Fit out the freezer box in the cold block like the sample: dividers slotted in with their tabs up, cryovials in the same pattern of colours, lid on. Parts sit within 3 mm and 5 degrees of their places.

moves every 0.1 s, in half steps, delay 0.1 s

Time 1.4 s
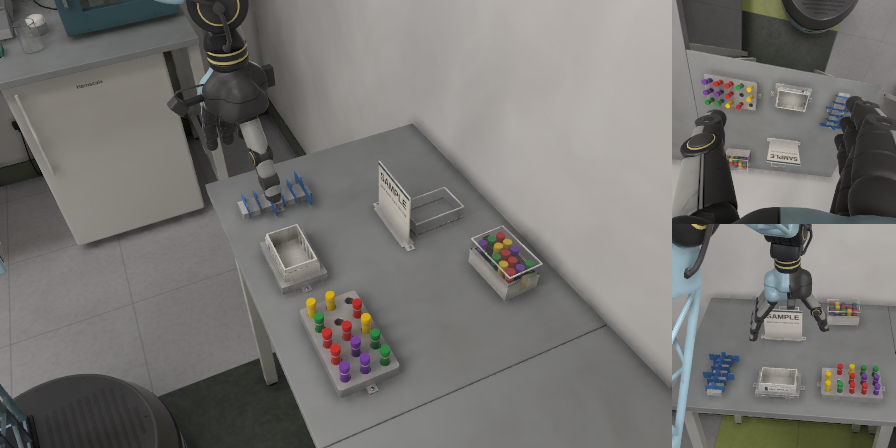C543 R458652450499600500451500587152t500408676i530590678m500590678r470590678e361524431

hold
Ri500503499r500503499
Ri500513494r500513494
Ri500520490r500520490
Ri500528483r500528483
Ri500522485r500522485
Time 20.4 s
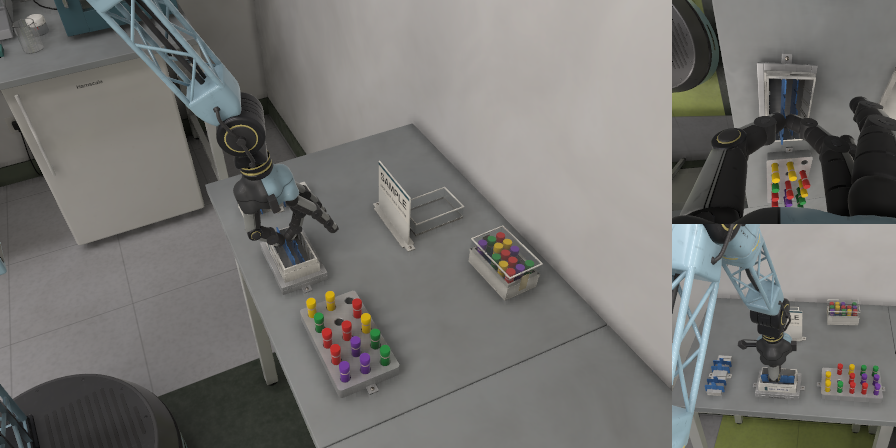C543 R465711465513599505591486538000t500490675i530594677m500510677r470596676e395546451

hold
hold
R500500500
Rt500506497m500490496r500499500
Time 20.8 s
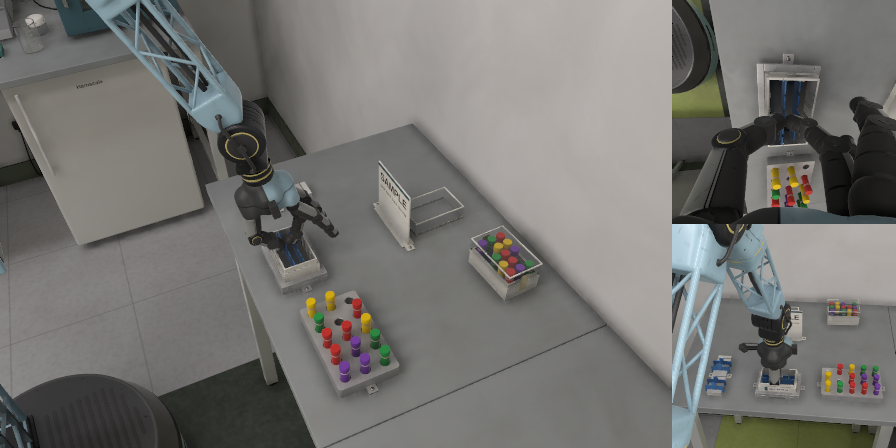C543 R465713465513599505591486538000t500490675i530594677m500510677r470596676e397547450

Rt500502499m500497499r500499500
Rt500499500m500501500r500501500
Rr500501500
Rt500499500
Rt500499500m500500499
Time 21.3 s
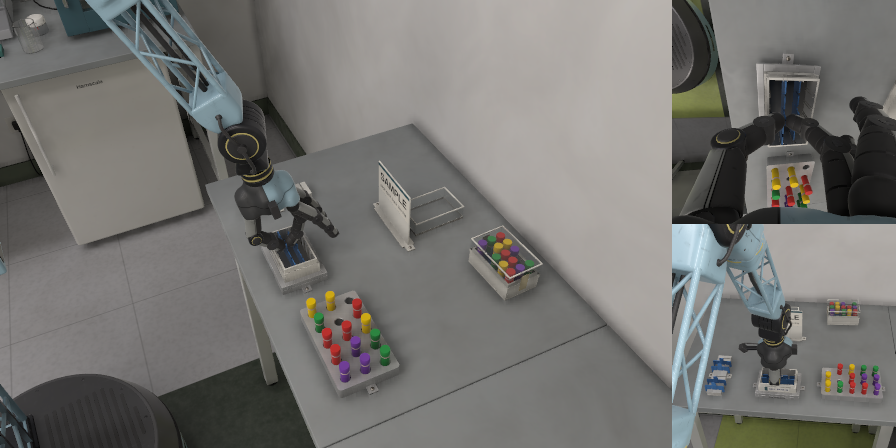C543 R465714465513599505591486538000t500489675i530594677m500512678r470596676e397547450

Rt500497500m500503500
Rt500497500m500503500
Rt500497500i500502499r500502499
Rt500497500i500516492r500515492
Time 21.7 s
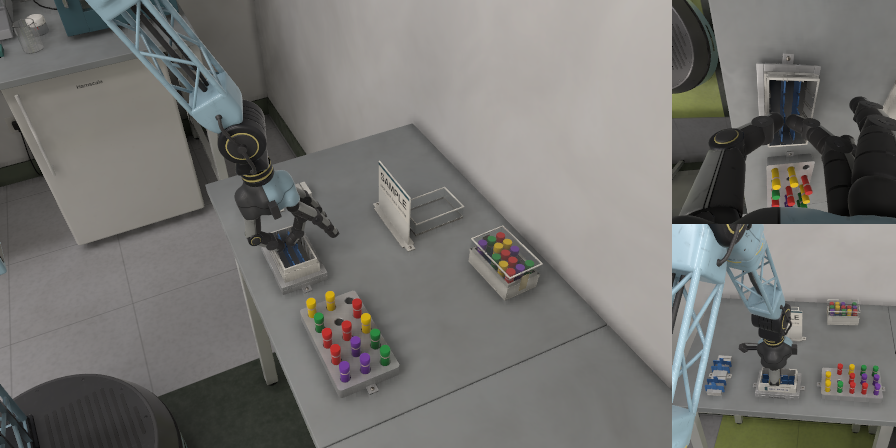C543 R465714465513599505591486538004t500487675i530594677m500514678r470596676e397547450

Ri500520489r500517490
Ri500516490r500513491
Ri500510493r500506496
Rt500498500i500506495r500507495
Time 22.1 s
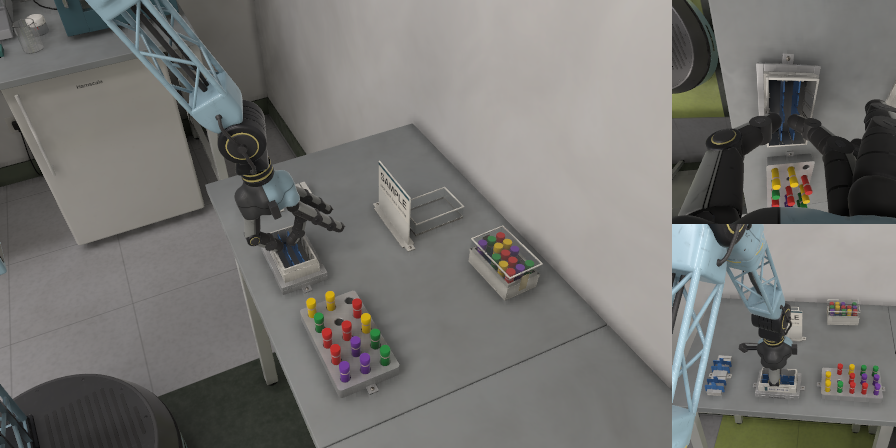C543 R465714465513599505591486538007t500484675i530612667m500515678r470610669e397547450

Rt500498501r500507495
R500496500r500505496
R500480500r500505496
R497464504t500500501i500507494m500499500r500509492
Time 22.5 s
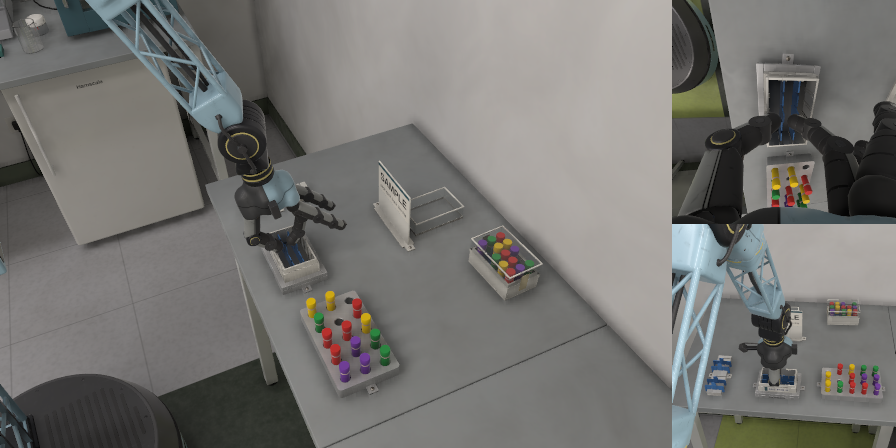C543 R465713465513599505591486538008t500483676i530617663m500515678r470615665e396547450

R485464524t500502499i500506495m500497499
R470476550t500506498i500501500m500492497r500504496
R457490574t500501499i500503498m500501500r500505495
R451496585t500503499i500499500m500498499r500504496
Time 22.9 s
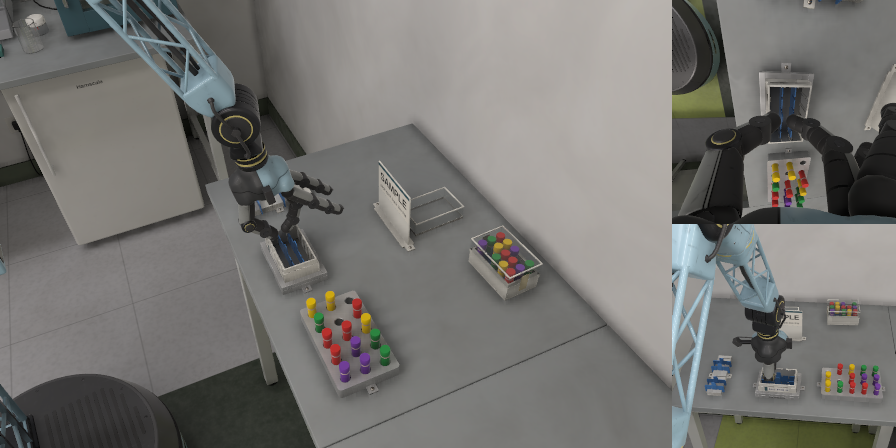C543 R462707470513599505591485538004t500484675i530623658m500512677r470619662e391543453

R447498590t500499501i500502498m500503502r500508492
R445500590t500499501i500502498
R447500592
R447500590r500505496
